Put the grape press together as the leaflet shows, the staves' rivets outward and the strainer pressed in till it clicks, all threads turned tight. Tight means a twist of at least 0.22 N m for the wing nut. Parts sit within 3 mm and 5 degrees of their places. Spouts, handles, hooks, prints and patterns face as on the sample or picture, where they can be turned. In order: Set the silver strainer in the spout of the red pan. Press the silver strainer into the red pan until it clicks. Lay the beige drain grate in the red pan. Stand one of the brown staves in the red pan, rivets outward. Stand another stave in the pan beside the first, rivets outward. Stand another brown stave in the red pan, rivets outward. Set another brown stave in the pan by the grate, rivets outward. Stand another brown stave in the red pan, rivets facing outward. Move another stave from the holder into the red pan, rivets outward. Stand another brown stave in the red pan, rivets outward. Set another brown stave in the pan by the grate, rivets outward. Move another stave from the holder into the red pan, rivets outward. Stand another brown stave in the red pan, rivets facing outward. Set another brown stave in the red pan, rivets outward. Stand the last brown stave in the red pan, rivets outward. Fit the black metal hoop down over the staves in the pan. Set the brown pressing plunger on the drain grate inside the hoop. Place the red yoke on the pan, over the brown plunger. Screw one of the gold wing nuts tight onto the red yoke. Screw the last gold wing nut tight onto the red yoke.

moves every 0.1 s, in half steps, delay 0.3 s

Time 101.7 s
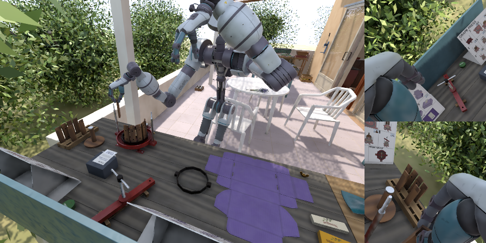C530 R387616527490599498404490475003t521547653i529571654m506570655e470642599 L503526438500600500566500575119t521514652i530370654m506370654e609543441

R602484461501474496500e493500514
R595486451501474496500
R588488437499474497500e495492482
R582492428499476497500e486486485
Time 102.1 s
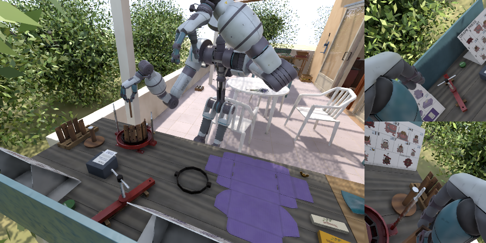C530 R410613523490599497410490457003t521547653i529571654m506570655e476646602 L504526437500600500566500575119t521514652i530370654m506370654e609543441

R567504435499482497500e493492485
R551520448499488497500
R534550468499492497500
R518562481
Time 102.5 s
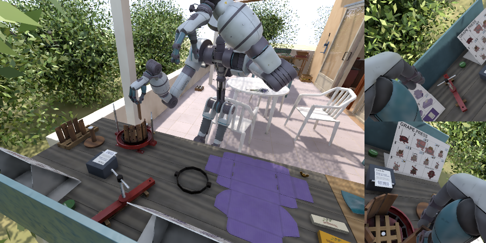C530 R426611512492600496418491444003t521547653i529571654m506570655e474645601 L503526438500600500566500575119t521514652i530370654m506370654e609543442

R508562491
R504550498
R500528500
hold
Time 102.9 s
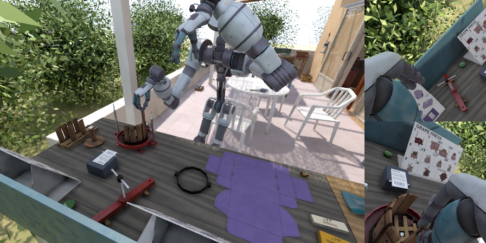C530 R435621504493600495421492439003t521547653i529571654m506570655e479648601 L503526438500600500566500575119t521514652i530370654m506370654e609543441

hold
R500500500500498500500
hold
hold
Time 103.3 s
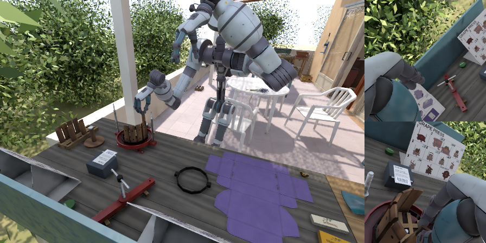C530 R435626504493600495421492439003t521547653i529571654m506570655e482650605 L504526438500600500566500575119t521514652i530370654m506370654e609543441

R503506499502496504500
R507514500504492505500t501515495m500494497
R506520499504492505500
R502522501502496501500
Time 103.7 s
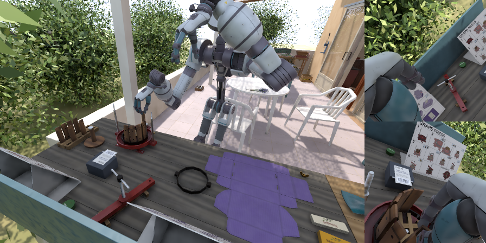C530 R435626504493600495422491438003t521547653i529571654m506570655e481650605 L503526438500600500566500575119t521514652i530370654m506370654e609543441

R500524500
R500526500
R500526500
R500524500
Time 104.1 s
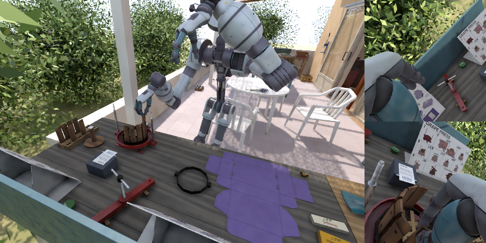C530 R436630504491600497425491434002t521547653i529571654m506570654e482651608 L504526438500600500566500575119t521514652i530370654m506370654e609543441

R500522500
R500520500
hold
R500504500
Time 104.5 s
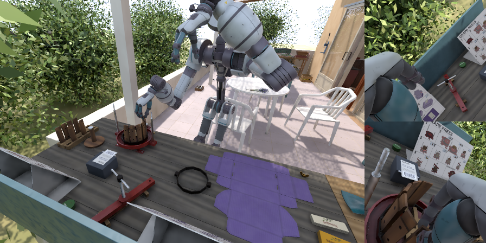C530 R436636504491600497425491434002t521547653i529571654m506570654e484653611 L503526438500600500566500575119t521514652i530370654m506370654e609543441

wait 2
Rt500511497i500493498m500496498
R500500500t500504499i500498499m500499499
Rt500499500i500501500m500501500
R500500500
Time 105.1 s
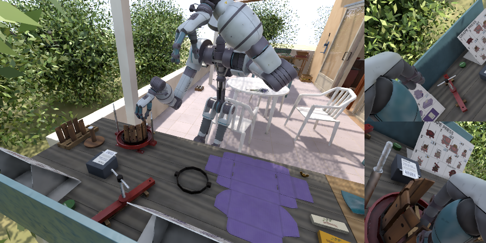C530 R436638504491600497425491434002t521547653i529571654m506570654e485653612 L504526438500600500566500575119t521514652i530370654m506370654e609543441

R500498500t500499500i500501500m500501500
R500494500t500499500
R500478500t500497500i500503500m500503500
R498458499t500492500i500506500m500506500
R495434497500502500500i500507500m500507500
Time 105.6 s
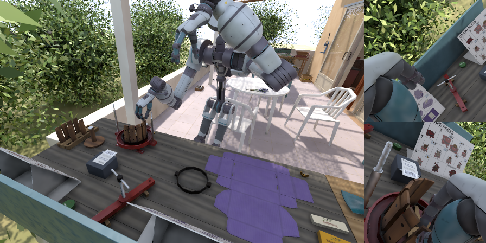C530 R436637504491600497425491434006t521545653i530572654m506571654e485653612 L503526438500600500566500575119t521514652i530370654m506370654e609543441

R487424494500506500500i500504500
R469434488500512500500
R450456480500516500500
R427482472501526498500
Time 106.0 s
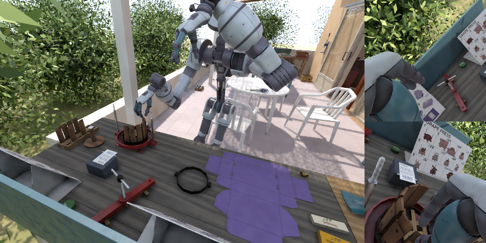C530 R435629504491600496425491435018t521539653i530578654m506577654e482651607 L504526438500600500566500575119t521514652i530370654m506370654e609543441

R410502465501534498500e460462463
R399512459500538500500e447454475
R394516460499540502500e453454470
R394516460497540501500e470458455
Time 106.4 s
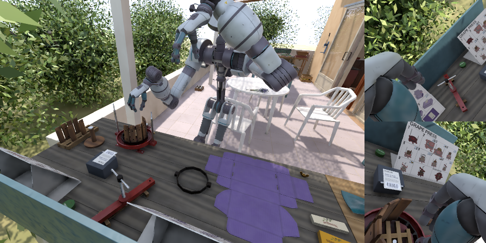C530 R425619500491600498417491445021t521537653i530579654m506579654e476645596 L504526438500600500566500575119t521514652i530370654m506370654e609543441

R396518457497540501500e475456449
R397516456498540503500e457442456
R394518456498540503500e457436453
R391518461498540503500e469434442
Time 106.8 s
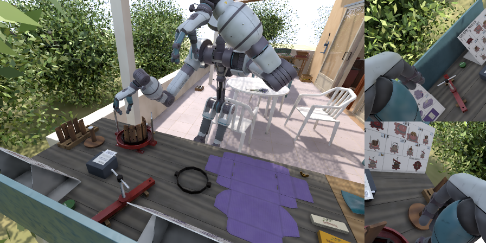C530 R404622492492600500405493470021t521537653i530579654m506579654e467635588 L503526438500600500566500575119t521514652i530370654m506370654e609543442

R394516460499538502500
R398514461498538503500
R404514460498536503500
R413516464498530503500
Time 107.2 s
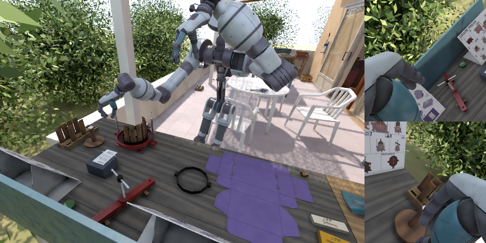C530 R382626483492600502400493499021t521537653i530579654m506579654e459622577 L503526438500600500566500575119t521514652i530370654m506370654e609543441

R422512468498522503500
R431512474499516504500
R443508477499510504500
R458504483
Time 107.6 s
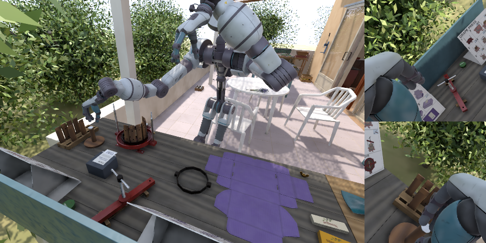C530 R364628476493600503403493522021t521537653i530579654m506579654e456602560 L503526438500600500566500575119t521514652i530370654m506370654e609543442

R480504491
hold
hold
hold
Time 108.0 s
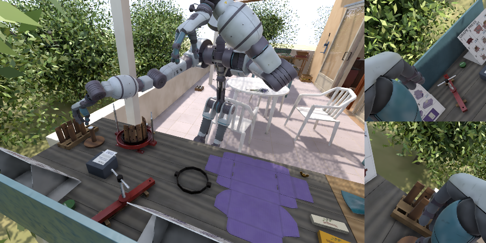C530 R350630471493600504406492532021t521537653i530579654m506579654e454580549 L503526438500600500566500575119t521514652i530370654m506370654e609543442

hold
hold
hold
hold
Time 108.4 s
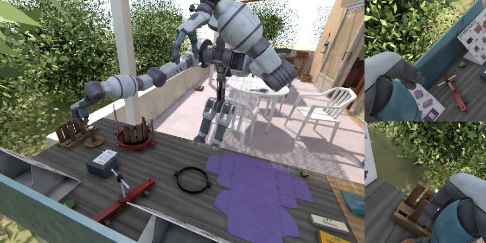C530 R349630470492600503406491532021t521537653i530579654m506579654e454579549 L504526438500600500566500575119t521514652i530370654m506370654e609543442

hold
B500499500
B502495500
B504489500
B507481500
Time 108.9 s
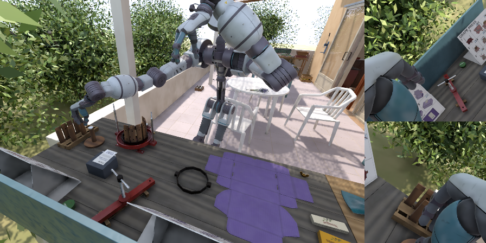C530 R349630470492600503406491532021t521537653i530579654m506579654e454579549 L504526438500600500566500575119t521514652i530370654m506370654e609543442

B509475499
R493506503 B511470499
B512467499
B513465499
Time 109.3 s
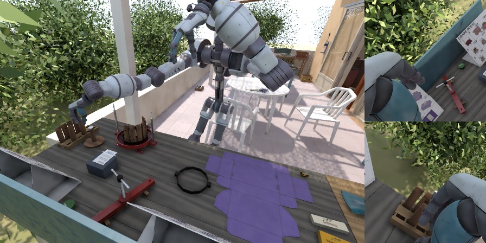C530 R346630472491600503406491532021t521537653i530579654m506579654e450579551 L501526439500600500566500575119t521514652i530370654m506370654e605543443

B513466499
B512468499
B510472500
B508477500
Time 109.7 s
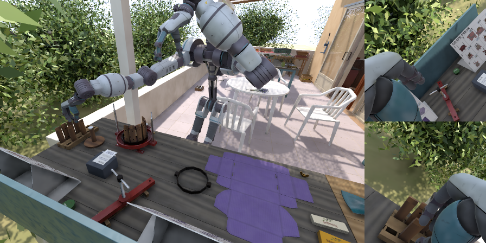C530 R329630479492600503406491532021t521537653i530579654m506579654e436579556 L483526445500600500566500575119t521514652i530370654m506370654e591543448

B506483500
B504490499
hold
hold
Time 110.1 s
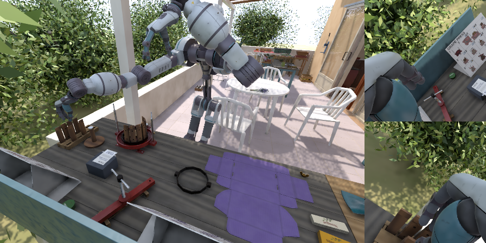C530 R317631483492600503406492532021t521537653i530579654m506579654e424579561 L471526450500600500566500575119t522514652i530370654m506370654e579543453

hold
hold
hold
hold
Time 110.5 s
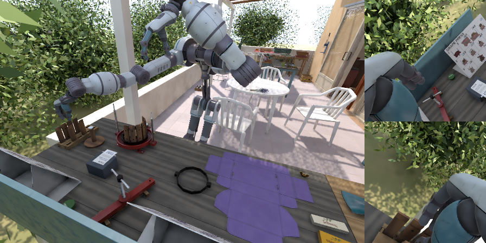C530 R316631484492600503406491533021t521537653i530579654m506579654e422579562 L470526451500600500567500575119t521514652i530370654m506370654e576543454

hold
hold
hold
hold
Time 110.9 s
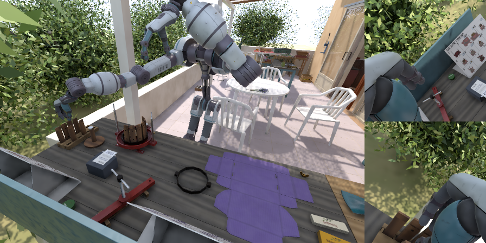C530 R316631484492600503406491533021t521537653i530579654m506579654e422579562 L470526451500600500567500575119t521514652i530370654m506370654e576543454

R499512502
R495526504
R496542502
R498546499
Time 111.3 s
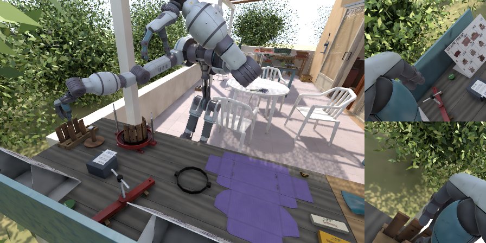C530 R316630484492600503406491533021t521537653i530579654m506579654e422579562 L471526450500600500567500575119t521514652i530370654m506370654e576543454

R501552498
R500550500t500503500i500499500m500498500
R500538500t500506500i500496500m500495500
R502526501
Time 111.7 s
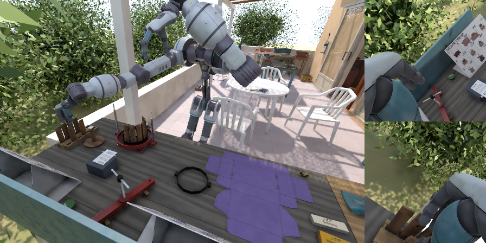C530 R315639485492600503406491533021t521537653i530579654m506579654e422578561 L470526450500600500567500575119t521514652i530370654m506370654e576543454

R502516501t500505500i500496500m500495500
Rt500505500i500495500m500495500
Rt500505500m500495500
Rt500505500i500495500m500495500
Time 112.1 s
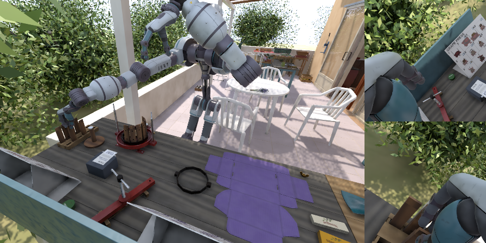C530 R316647485492600503406491533012t521542653i530576654m506575654e424573558 L470526450500600500567500575119t521514652i530370654m506370654e576543454

Rt500500499i500499500m500494500
Rt501506498i500496499m500498499
Rt501513496i500493497m501498498
Rt502519494i500490496m501497497
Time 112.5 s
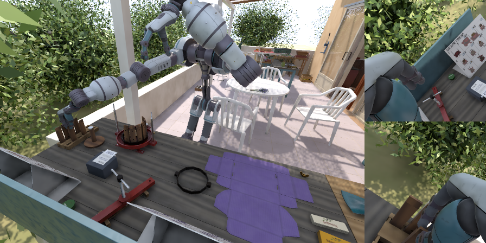C530 R316647485492600503406491533005t521546654i530572655m505571655e424572558 L470526450500600500567500575119t521514652i530370654m506370654e576543454

hold
Rm500494497
R500490500
R497472498500502500500
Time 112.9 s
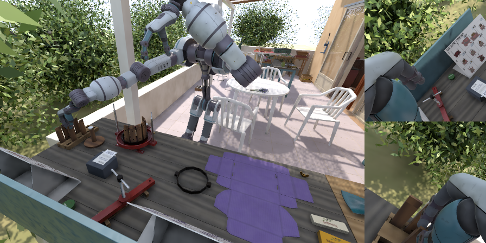C530 R316647485492600503406491533003t522547653i530571654m506570655e424572558 L470526450500600500567500575119t521514652i530370654m506370654e576543454

R497446498
R501420498
R509412504500494500500
R520400499500486500500e484556540
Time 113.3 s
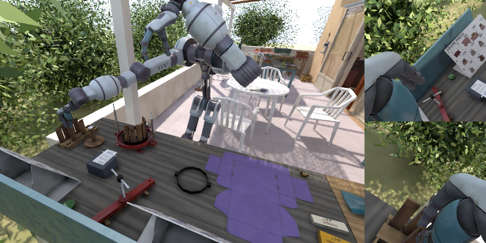C530 R315643484492600503406491533002t522547653i530571654m506570654e423572558 L470526450500600500567500575119t521514652i530370654m506370654e576543454

R536404501500480500500
R560416498501474498500
R582438498501470498500
R598458495501466498500
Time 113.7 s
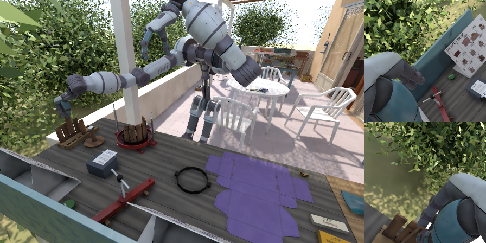C530 R318624484491600502404491527002t522547653i530571654m506570654e421584565 L470526450500600500567500575119t521514652i530370654m506370654e576543454

R607476496501466498500
R610488496501466498500
R613496495501464498500
R614498494501464498500e521558534
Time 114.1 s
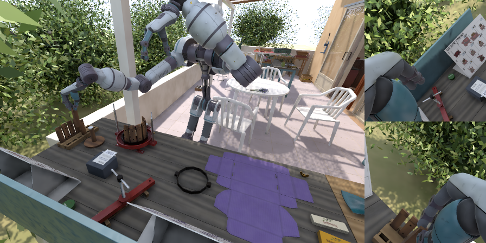C530 R332612484490600501401490509002t522547653i530571654m506570654e422600574 L470526450500600500567500575119t521514652i530370654m506370654e576543454

R614498494499466497500e498538545
R613498495499466497500e483524549
R613498498502466497500e495524538
R614500496502464497500e511530522
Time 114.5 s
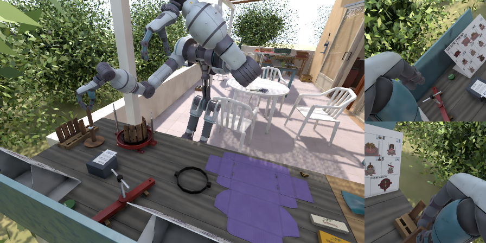C530 R358611482490599498402490481002t522547653i530571654m506570654e427614581 L470526450500600500567500575119t521514652i530370654m506370654e576543454

R615498492501464496500e520532514
R612498492499466497500e522530510
R604508494501470498500e522528510
R588520495501476498500
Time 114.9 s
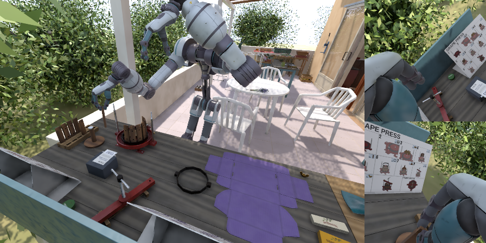C530 R382610482490599496410490457002t522547653i530571654m506570654e426620590 L470526451500600500567500575119t521514652i530370654m506370654e576543454

R564540496499482497500
R539560496499488497500
R520570499
R507560500
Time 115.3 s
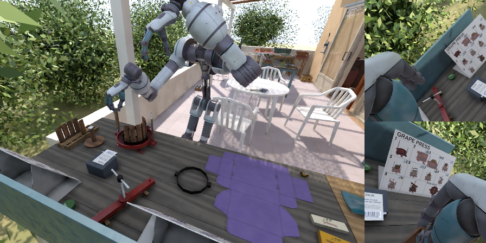C530 R402612481492599495420490441002t522547653i530571654m506570654e430627593 L471526450500600500567500575119t521514652i530370654m506370654e576543454

R503538499
R500516500
R500504500
hold
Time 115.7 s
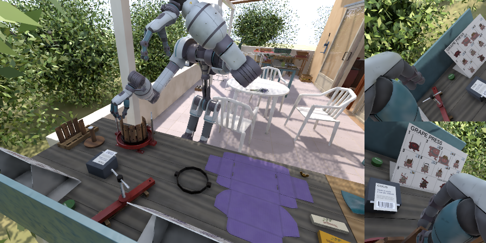C530 R405625480493600494422491438002t522547653i530571654m506570654e435633597 L470526450500600500567500575119t521514652i530370654m506370654e576543454

hold
R498510499502494497500
R497520498505490493500
R497528498503492495500
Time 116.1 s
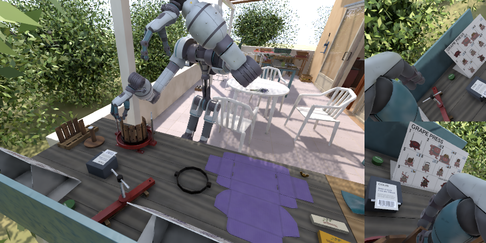C530 R406626480493600494422491438002t522547653i530571654m506570654e435634598 L470526451500600500567500575119t521514652i530370654m506370654e576543454

R498528499
R500530500
R500528500
R502526501
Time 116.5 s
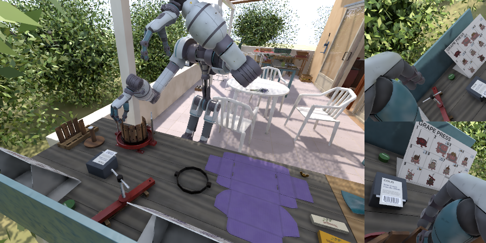C530 R405631480496600496425495434002t522547653i530571654m506570654e435634599 L470526450500600500567500575119t521514652i530370654m506370654e576543454

R500520500
R500512500
hold
hold
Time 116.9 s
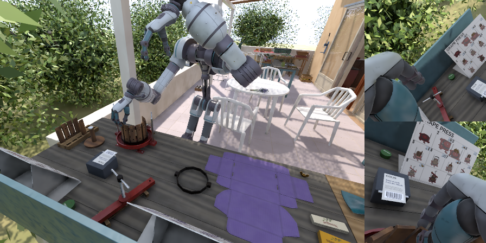C530 R405636480496600496425494434002t522547653i530571654m506570654e437636601 L470526450500600500567500575119t521514652i530370654m506370654e576543454

Rt501512496i500492497m500495498
Rt500504499i500497499m500498499
R500498500t500499500i500501500m500501500
hold
R500498500i500501500m500501500
R500494500t500499500i500501500m500501500
R500478500t500497500i500503500m500503500
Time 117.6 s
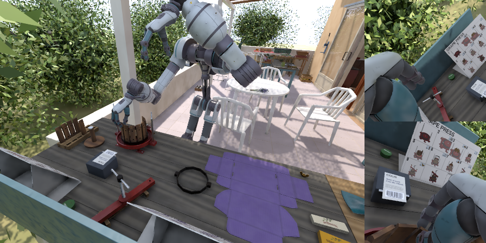C530 R405637480496600496425494434005t521546653i530572654m505571654e437637602 L470526450500600500567500575119t521514652i530370654m506370654e576543454

R500458500t500492500i500507500m500507500e485480487
R494436501500502500500t500492500i500507500
R486422503500506500500i500504500
R470432508501512498500
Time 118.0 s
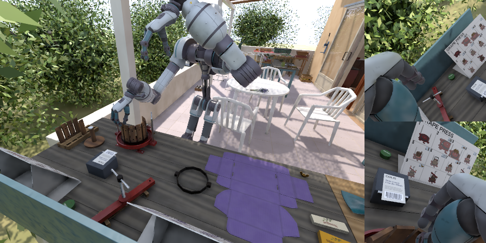C530 R405634480496600496425494434009t521544653i530574654m505573654e437636601 L470526450500600500567500575119t521514652i530370654m506370654e576543454

R451448515500518500500
R426472522500528500500
R407490528500536500500
R399500530502538501500
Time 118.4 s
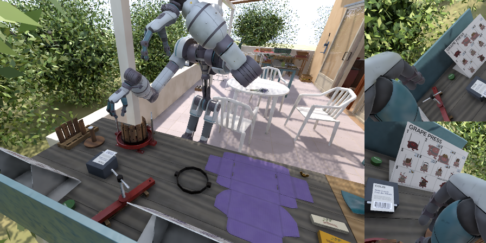C530 R401620481496600496421495438022t521537653i530579654m505579655e433630596 L471526450500600500567500575119t521514652i530370654m506370654e576543454

R396502530501540503500e474478502
R397504529501540503500
R396504530501540503500
R396502530499540504500
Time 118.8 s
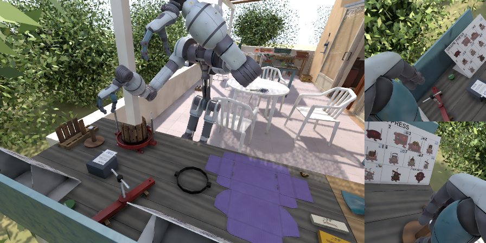C530 R382617487495600497409495460022t521537653i530579654m505579655e429626595 L470526451500600500567500575119t521514652i530370654m506370654e576543454

R396504530499540504500
R396504530501540503500
R395504529501540503500e475458483
R395504529502540504500e472454481
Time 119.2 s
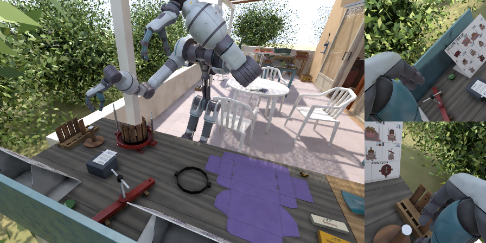C530 R360618494494600499401493488022t521537653i530579654m505579655e424621594 L470526450500600500567500575119t521514652i530370654m506370654e576543454

R397504529502538504500e474452477
R406508527501532503500e479454478
R418510524501526503500
R443528516501516503500
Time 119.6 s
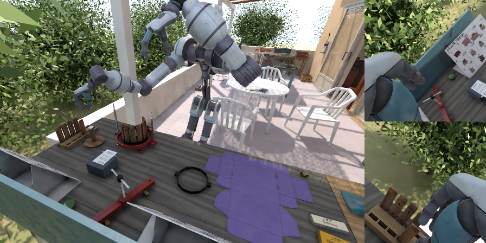C530 R338619500493600501402493517022t521537653i530579654m505579655e419613590 L470526450500600500566500575119t521514652i530370654m506370654e576543454

R466548511501508503500
R485554504
R494544501
R500526500
